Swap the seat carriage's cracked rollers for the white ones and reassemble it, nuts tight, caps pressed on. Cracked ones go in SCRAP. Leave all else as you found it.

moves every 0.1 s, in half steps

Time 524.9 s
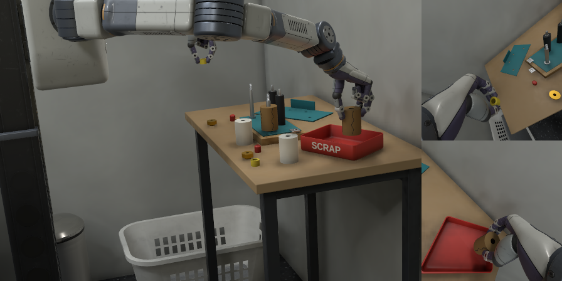C516 R580606668501600500590500544036t515520624i525571625m506571625r490542556l478541551e504533600 L487586794499600500403499475014t515469624i524439625m506440625r490457556l478459551e393528831

R500544500
R502546500502500500500
R502542500
R500530500
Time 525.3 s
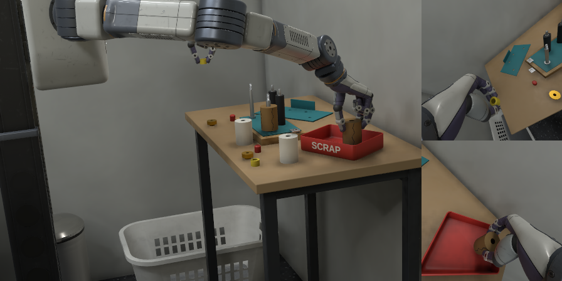C516 R580614669500600500590500544036t515520624i525571625m506571625r490542556l478541551e504537602 L487586794499600500403499475014t515469624i524439625m506440625r490457556l478459551e393528831

R500516500
hold
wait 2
R500500500t501516497i498491498m500492498
R500500500500504500500t499500500i500499500m500499500
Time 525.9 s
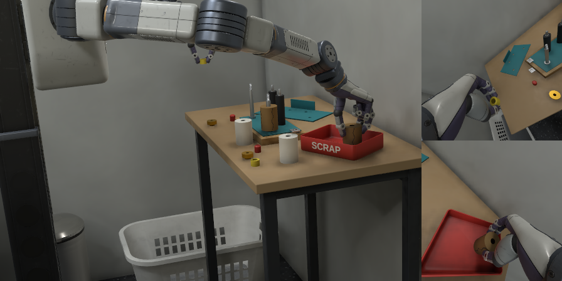C516 R581616669500600501590500544036t515520624i525571626m506571625r490542556l478541551e504538602 L487586794499600500403499475014t515469624i524439625m506440625r490457556l478459551e393528831

Rt500498500i500502500m500502500
R498498500t500497500i500504500m500504500
R498486500t501492500i500511500m500511500r500499502l500499502
R500468500i499510500m500510500l500499504
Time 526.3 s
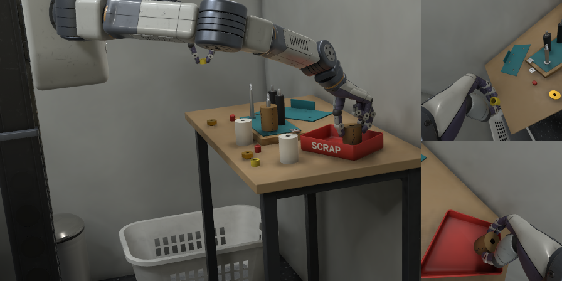C516 R580616669500600500591500542047t515515625i525576626m506577625r490542557l478541552e504538602 L487586794499600500403499475014t515469624i524439625m506440625r490457556l478459551e393528831

R500452500500502500500t500496500i499506500m500505500r500499506l500499503
R495446503500504500500r500499504l501498503
R479452512500514500500t500501500l501498503
R460458522500522500500i500499500r500500502l501499503
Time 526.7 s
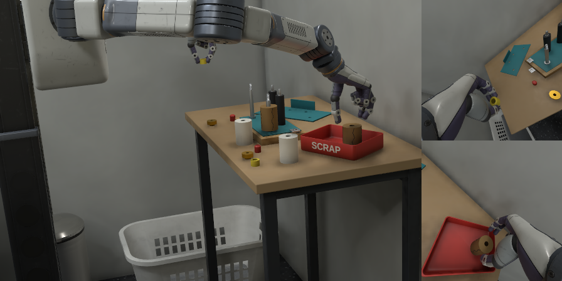C516 R579606669500600501592499539056t515511625i524582626m506582625r490540562l478539556e503534600 L487586794499600500403499475014t515469624i524439625m506440625r490457556l478459551e393528831

R439466533500532502500r500500502
R425466538500538502500r500500502l501500502
R418470543500540500500r500500502e506478512
R417472547500542500500r500500502e512478527
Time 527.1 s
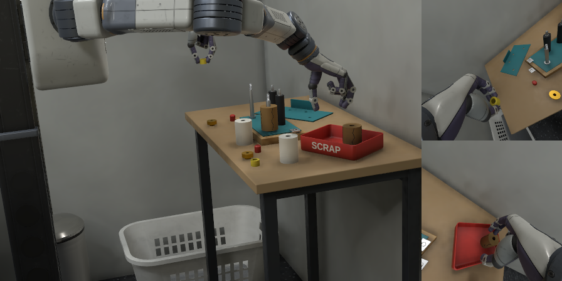C516 R566600676500600501599500517055t515511625i524582626m506582625r490540565l479538559e503530600 L487586794499600500403499475014t515469624i524439625m506440625r490457556l478459551e393528831

R415480546500542500500l500501501 Le498498500
R415484548500542502500 Lt502490498i499505499m500504498
R413488548500542502500
R413492548500542502500
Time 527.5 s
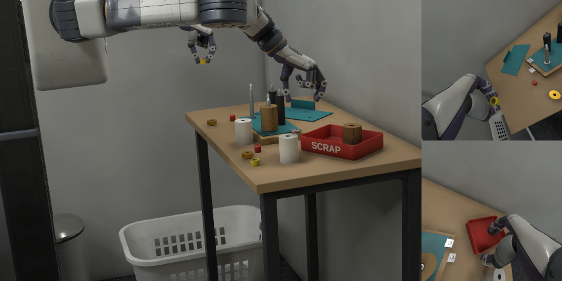C516 R550596685501600501599499489055t515511625i524582626m506582625r490540566l479539560e507527608 L487586794499600500403499475014t516469625i524439626m506441625r490457556l478459551e393527831

R413500548500542502500
R413506548500542502500
R413512550500542502500
R415518548500540502500
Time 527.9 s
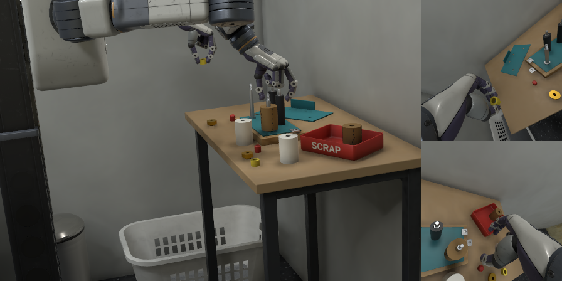C516 R534597693501600501593500462055t515511625i524582626m506582625r490540566l479539560e510529621 L487586794499600500403499475014t516469625i524438626m506441625r490457556l478459551e393527831

R417528547500540502500e513516593
R421538541500540502500e506500598 Le500500500
R437544535500536500500e502488591 Lt500491497i499506498m500503498
R451544526500532500500e498482582
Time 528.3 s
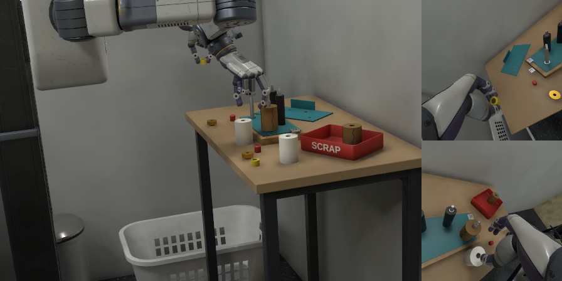C516 R519603701501600500580500440055t515511625i524582626m506582625r490540566l479539560e512530639 L487586794499600500403499475014t516469625i524439626m506441625r490457556l478459551e393527831

R467538517500524502500
R479526512500516502500
R491518504
R498506501500502500500
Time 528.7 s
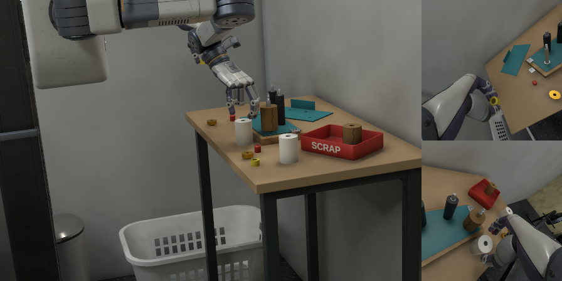C516 R514609704500600500572500431055t515511625i524582626m506582625r490540566l479539560e511531647 L487586794499600500403499475014t516469624i524439626m507440624r490457556l478459551e393527831

hold
hold
R500516500
R500532500
R500542500
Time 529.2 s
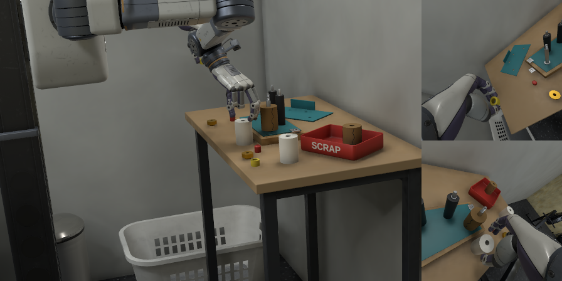C516 R514612704500600500572500431055t515511625i524582626m506582625r490540566l479539560e511532648 L487586794499600500403499475014t516469624i524439626m507440624r490457556l478459551e393527831

R502536500
R502526500
R500516500
R500508500
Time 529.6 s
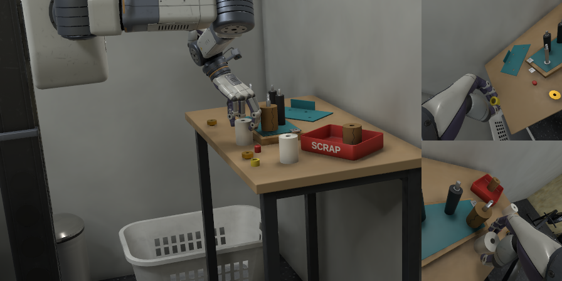C516 R514617704500600500572500431055t515511625i524582626m506582625r490540566l479539560e511536648 L487586794499600500403499475014t516469624i524439626m507440624r490457556l478459551e393527831

Lt499490497m500502499
hold
hold
hold
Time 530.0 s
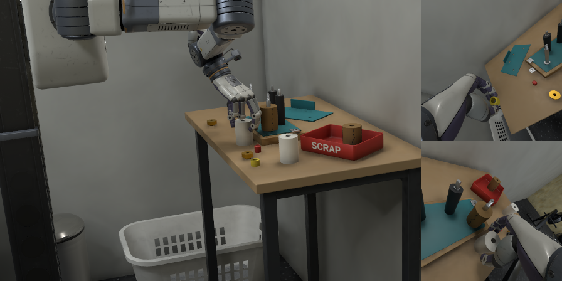C516 R514617704500600500572500431055t515511625i524582626m506582625r490540566l479539560e511536648 L487586794499600500403499475014t514468624i524439626m507439625r490457556l478459551e393527831

R500498498500498502500t500505500i500495500m500495500
hold
Ri499494500m500495500 Lt502491498m500504499
R500500500500498500500t500504500i500494500m500495500
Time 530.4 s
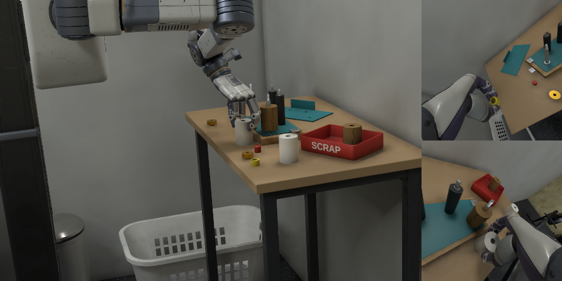C516 R514617704499600500573500432047t515515625i524577626m506577625r490540566l479539560e511536648 L487586794499600500403499475014t514468624i524439626m507439625r490457556l478459551e393527831

Rt500504500i500494500m500495500
Rt500504500i500494500m500495500
Rt499500500i500499500m500495500
Rt500502499i500497499m500499499
Rt501514497i499492498m500496498r500500499l500500499
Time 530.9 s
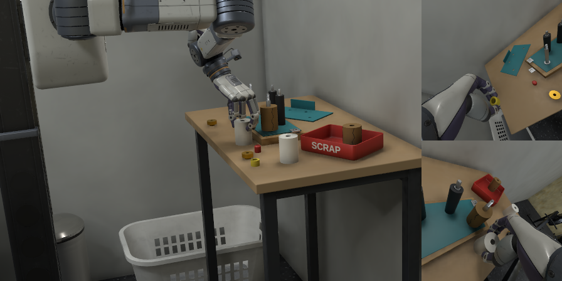C516 R514617704500600500573500432040t515517625i524572626m506571626r490540566l479539560e511535648 L487586794499600500403499475014t515468624i524439626m507440625r490457556l478459551e393527831

R500498500t502525494i498488497m500491497r500500497l500500497
R500484500500494500500t502528493i498486497m500488496l501500497
R500464502500486500500r500500497
R501436506500464500500i498485496m500487496r500500497l501501498
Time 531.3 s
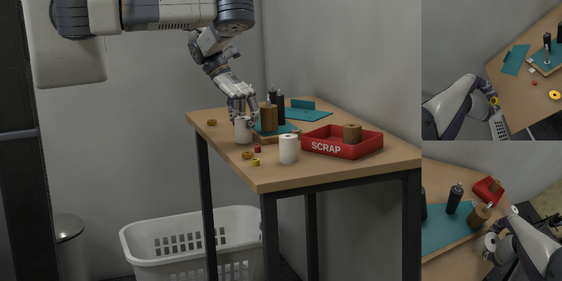C516 R514615704499600500576500435036t515520624i524571626m506571625r490540563l479539557e511533647 L487586794499600500403499475014t515468624i524439626m507440625r490457556l478459551e393527831

R503414513500444500500l501500498
R505400524500428500500t503530491i498484495m500486495r500500497l500500498
R507398539500422500500i498484496l500500498
R511404558500418500500r500501497l500500498
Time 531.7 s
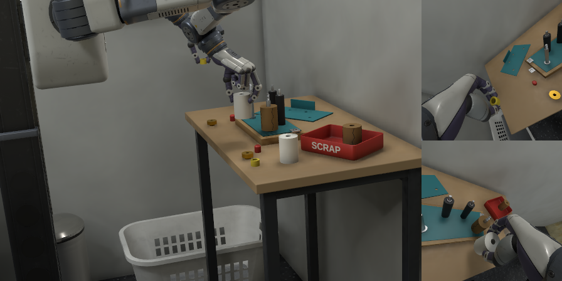C516 R515597708499600500596500472036t515520624i524570625m507571625r490540560l479540554e511519641 L487586794499600500403499475014t515468624i524439626m507440625r490457556l478459551e393527831

R514414573500416500500l500501498
R517430586500418500500
R519444597500418500500m499486495r500501498l500501498
R519464605500418500500
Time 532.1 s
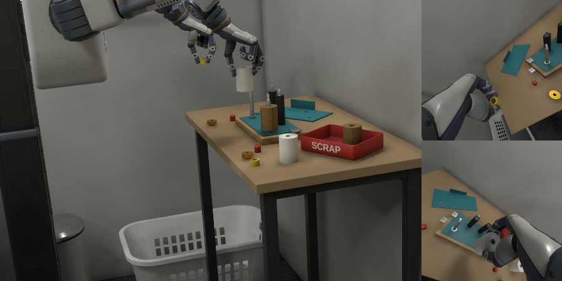C516 R518583723500600499597500525036t515520624i525570626m506571625r490541557l478541552e510510639 L487586794499600500403499475014t515468624i524439626m507440625r490457556l478459551e393527831

R519480605502422500500
R519496595502430500500t504530491r499502499l500501500
R517508578502442500500
R512514554502458500500
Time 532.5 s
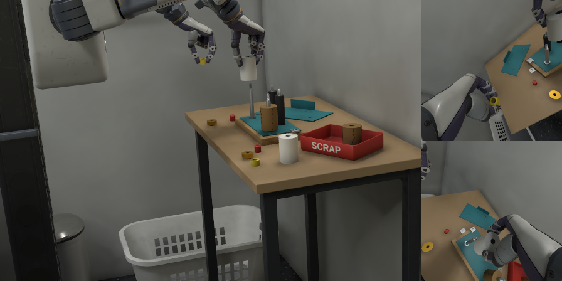C516 R521581741500600499575501566036t516520624i524570626m506571625r490543556l478542551e510513644 L487586794499600500403499475014t515468624i524439626m507440625r490457556l478459551e393527831

R506514534502474500500
R502510517502488500500
hold
hold
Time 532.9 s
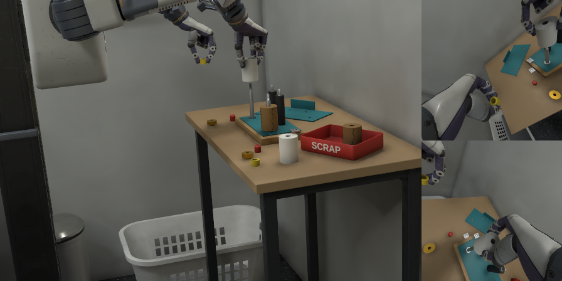C516 R522583746500600500566500575036t516520624i524570626m506571625r490543556l478542551e510515646 L487586794499600500403499475014t515468624i524439626m507440625r490457556l478459551e393527831

R500500500500500500500
hold
hold
R500506500
R498512500502498500500
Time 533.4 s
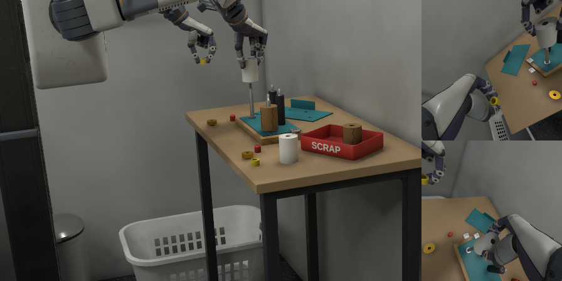C516 R522584746500600500566500575036t516520624i524570626m506571625r490543556l478542551e510515646 L487586794499600500403499475014t515468624i524439626m507440625r490457556l478459551e393527831

R498518500
R498520500
R500522500
R500524500
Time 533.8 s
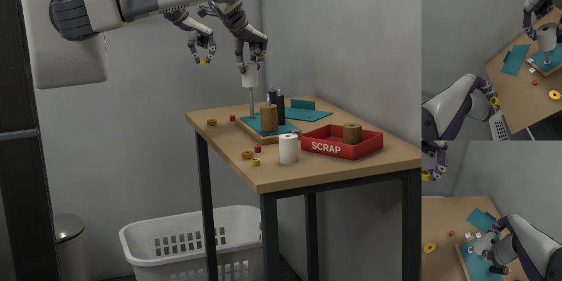C516 R522587746500600501565500576036t516520624i524570626m506571625r490543556l478542551e511518646 L487586794499600500403499475014t515468624i524439626m507440625r490457556l478459551e393527831

R500524500 Lt502490497i499506498m499503499
R500520500
Rt502530491
R500504500
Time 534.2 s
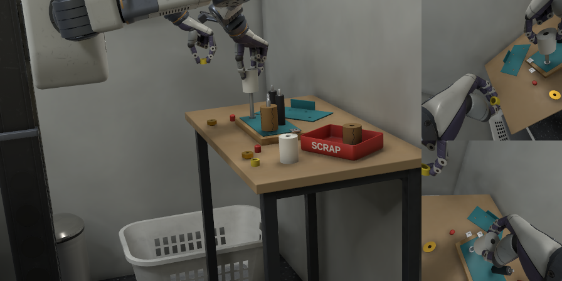C516 R522591746500600501565500576036t516520624i524570626m506571625r490543556l478542551e511520647 L487586794499600500403499475014t516468624i524438626m506440625r490457556l478459551e393527831

hold
hold
R500512500
R500528500
R500552500
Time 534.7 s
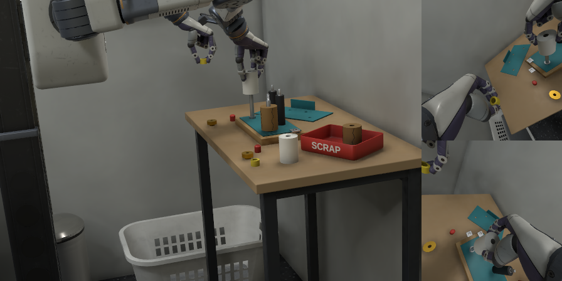C516 R522593746500600501565500576036t516520624i524570626m506571625r490543556l478542551e511522647 L487586794499600500403499475014t516468624i524438626m506440625r490457556l478459551e393527831

R500568500
R500572500
R500564500
R500546500
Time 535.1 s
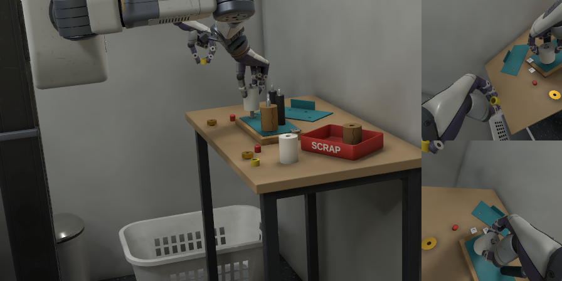C516 R522606746500600500565500576036t516520624i524570626m506571625r490543556l478542551e511529649 L487586794499600500403499475014t516468624i524438626m506440625r490457556l478459551e393527831

R500530500
R500512500
hold
R500500500
hold
Lt501491498i498507498
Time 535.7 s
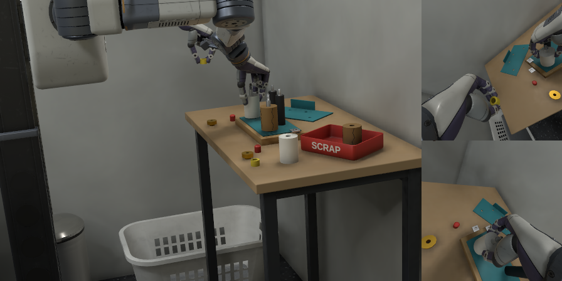C516 R522610746500600501565500576036t516520624i524570626m506571625r490543556l478542551e511532649 L487586794499600500403499475014t516468624i524438626m506440625r490457556l478459551e393527831

R498500500500502500500t501515497i499492498m500493498
R498500500500504500500t501500500i500499500m500499500
Rt500498500i500502500m500502500
Rt500497500i500504500m500504500
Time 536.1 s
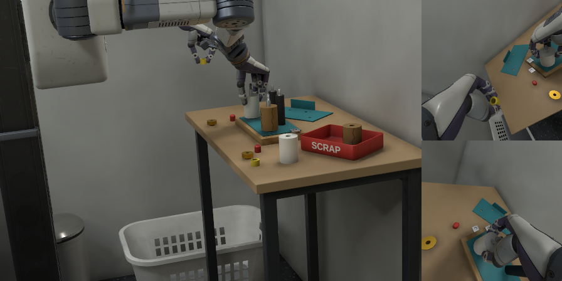C516 R522610746500600501567500575039t516518624i525572626m506572625r490543556l478542551e511532649 L487586794499600500403499475014t515468624i523438626m506440625r490457556l478459551e393527831

R500492500t500492500i500512500m500510500r500499502l500499501
R500478500t499492500i499511500m500510500r501497503l501498505
R502456500500504500500t499496500i499506500m500506500r500499505l500499503
R500436498500506500500m500501500r500499503l501498503
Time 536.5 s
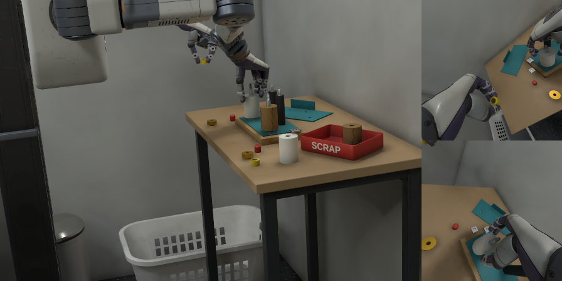C516 R522607746500600501567500574057t515511624i524583626m506582625r490541558l478540554e511530649 L487586794499600500403499475014t515468624i523438626m506440625r490457556l478459551e393527831

R504420482500514500500t500501500i500499500r500500502l501498503 Lt500491497
R510414457498524500500t500501500r500500502
R518422430498534500500r500500502e497438444
R523438409500536502500r500500502l500500502
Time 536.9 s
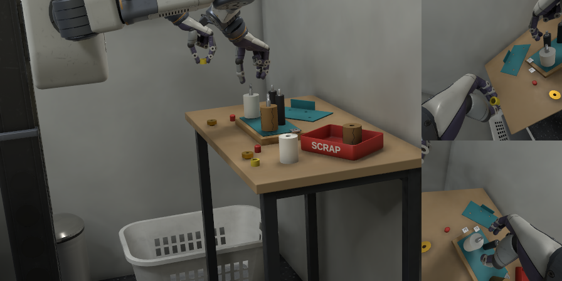C516 R524591740500600500577500564056t515511624i524582626m506582625r490541562l479538557e511520643 L487586794499600500403499475014t515468624i523439626m506440625r490457556l478459551e393527831

R529462394500536502500r500500502
R530484388500536502500r500500502
R529514392498536500500r500500502l500501501
R524544403498536500500
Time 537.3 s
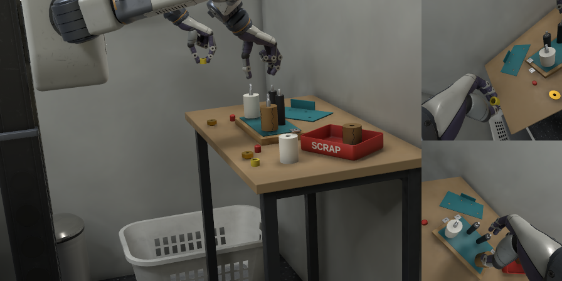C516 R529587719500600501590500544056t515511624i524582626m506582625r490540565l478539559e510516627 L487586794499600500403499475014t515468624i523439626m506440625r490457556l478459551e393528831

R520568424498534500500r500500501
R513580454498530500500
R505576479498522500500
R501568494
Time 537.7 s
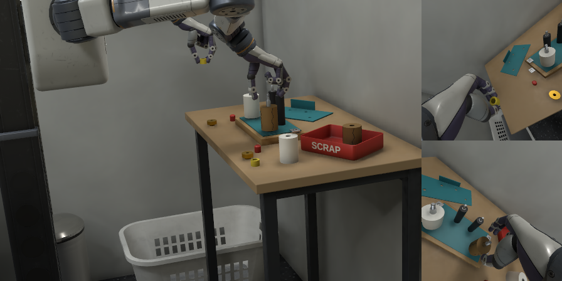C516 R532600708500600500597500525056t515511624i524582626m506582625r490540566l478539560e510523623 L487586794499600500403499475014t515468624i523439626m506440625r490457556l478459551e393528831

R500554500500504500500
R500542500
R500528498
R500518500
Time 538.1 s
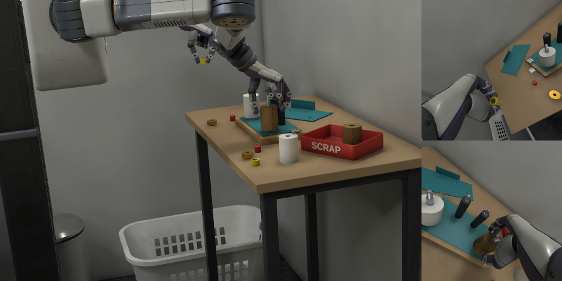C516 R532609708500600500597500523056t515511624i524582626m506582625r490541566l478539560e511529625 L487586794499600500403499475014t515468624i523439626m506440625r490457556l478459551e393528831

hold
R500504502
R500500500
hold
hold
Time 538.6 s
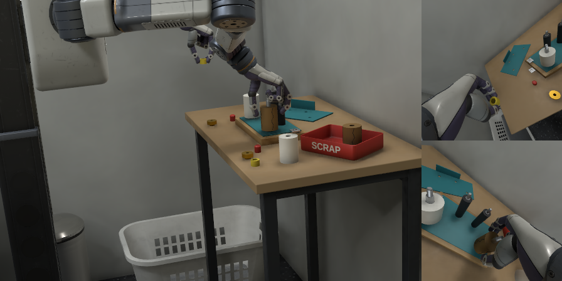C516 R532610708500600500597500524056t515511624i524582626m506582625r490541566l478539560e511530625 L487586794499600500403499475014t515468624i523439626m506440625r490457556l478459551e393528831

hold
R500498500500498500500t500505500i500496500m500495500
R500498500500496500500
Rt500505500i500495500m500495500
Rt500504500i500494500m500495500
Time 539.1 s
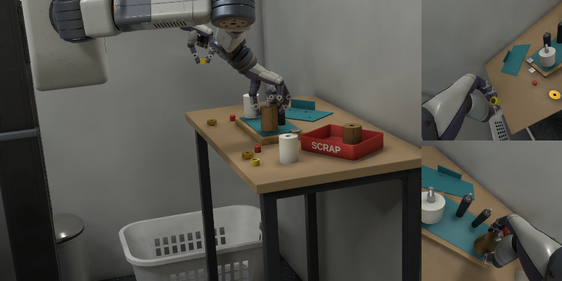C516 R532610708500600500597500525045t515516624i524577626m506576625r490540566l478539560e511529625 L487586794499600500403499475014t515468624i523439626m506440625r490457556l478459551e393528831

Rt500504500i500494500m500495500
Rt500504500i500493500m500495500
Rt500499500i500496500m500498500
Rt501511498i499494498m500496498r500500499l501500499
Rt502523495i498489497m500491497r500500497l501500497
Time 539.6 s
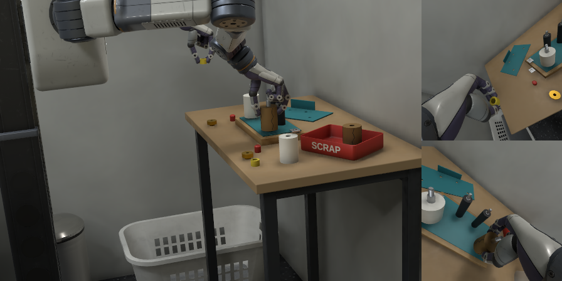C516 R532610708500600500597500525039t515517624i524572626m506572625r490541566l478539559e511529625 L487586794499600500403499475014t515468624i523439626m506440625r490457556l478459551e393528831

R500498500t503532491i498485496m500487495
R500484500t502530492r500500497l501500497
R500464500t502530492i498483496m500486496r500500497 Lt499491498i500507498
R500436500l501500498
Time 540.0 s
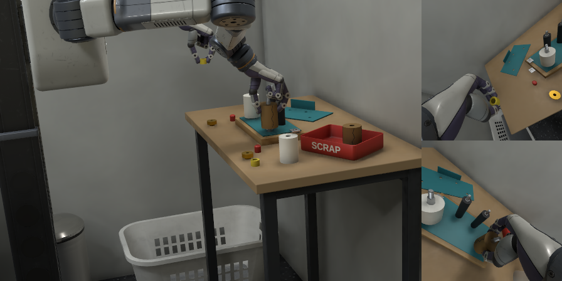C516 R532607708500600500597500525037t515520624i524572625m506571625r490540562l479539556e511528624 L487586794499600500403499475014t514468624i523439626m506440625r490457556l478459551e393528831

R500416500t503530491r500500497l500500498e494446490 L500500498
R500406500e491438486 L509500488
R500406500i498484496r500501497l500500498 L521500472t502491497
R500422498 L539502447
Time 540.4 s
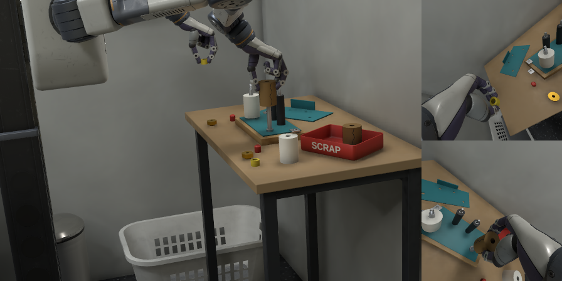C516 R532591708500600500597500525037t515520624i524571626m506571625r490540559l479539554e509517622 L489586792499600500403499475014t513469624i524440625m506440625r490457556l478459551e396526831

R508436494 L554500424e609460492
R527458480r499501499l500501499 L564502408e632456481
R549474464 L572502402e641460469
R572496445 L573508398500502498500e642468455
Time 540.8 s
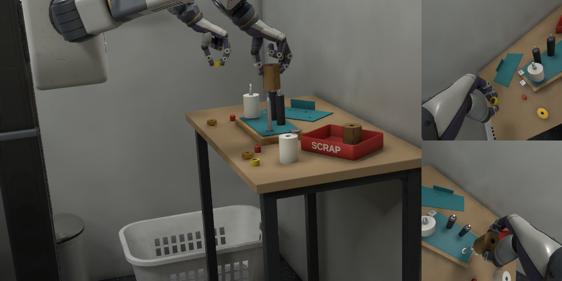C516 R536581705500600500597500525037t515520624i524571626m506571625r490542557l479540552e508513617 L500586776499600500403499475014t513469624i524440625m506440625r490457556l478459551e419519828

R587512434m499486495r500501499l500501499 L573510398e633474447
R594532429500502500500 L570512401t503491498
R592546431 L567514405
R582562437 L558518417
